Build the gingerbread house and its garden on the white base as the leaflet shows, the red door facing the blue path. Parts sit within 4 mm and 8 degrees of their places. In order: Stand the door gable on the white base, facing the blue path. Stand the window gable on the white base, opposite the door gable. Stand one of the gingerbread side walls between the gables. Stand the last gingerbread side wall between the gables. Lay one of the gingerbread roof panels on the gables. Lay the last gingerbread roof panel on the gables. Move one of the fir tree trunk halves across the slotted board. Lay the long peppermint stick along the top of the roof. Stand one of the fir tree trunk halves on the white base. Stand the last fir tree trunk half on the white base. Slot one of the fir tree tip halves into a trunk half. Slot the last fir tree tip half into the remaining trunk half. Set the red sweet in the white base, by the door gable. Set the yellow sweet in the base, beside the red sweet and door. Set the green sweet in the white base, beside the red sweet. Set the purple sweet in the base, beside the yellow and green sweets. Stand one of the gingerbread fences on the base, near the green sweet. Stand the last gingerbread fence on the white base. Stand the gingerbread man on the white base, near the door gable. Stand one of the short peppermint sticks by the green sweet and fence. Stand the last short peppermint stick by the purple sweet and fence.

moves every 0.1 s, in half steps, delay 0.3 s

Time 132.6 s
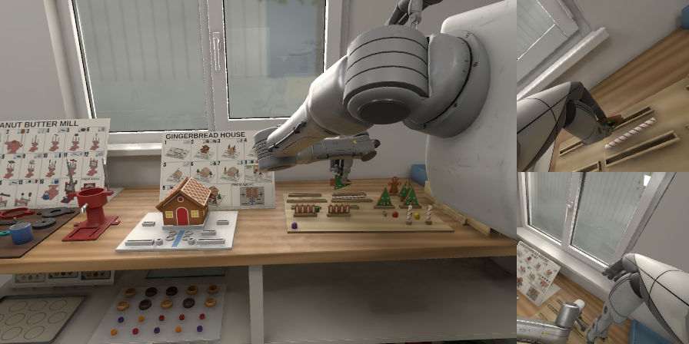C516 R595469481470594513480481596104t509490633i525612635m507613635r489613631e695461460 L574586526500600505507505400000t516462634i517441636m507453578r489456570e508537439

L484498507
hold
L499498497503500499500
L499498497
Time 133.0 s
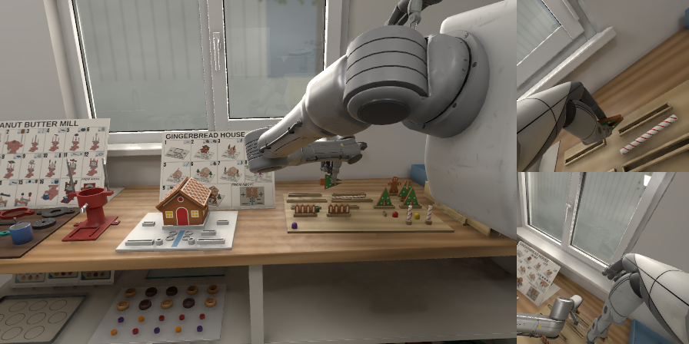C516 R595469481470594513480481596104t509490633i525612635m507613635r489613631e695461460 L566586530501599510501510401000t516463634i517441636m507453579r489456570e502537437

hold
hold
hold
L499498497
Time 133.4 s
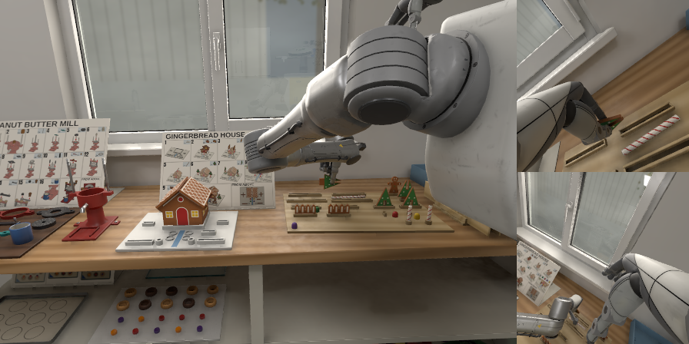C516 R595469481470594513480481596104t509490633i525612635m507613635r489613631e695461460 L566586530501599511501511401000t516463634i517441636m507453579r489456570e501537436

L497500498e501492505
Le501492505
hold
hold
L498508496
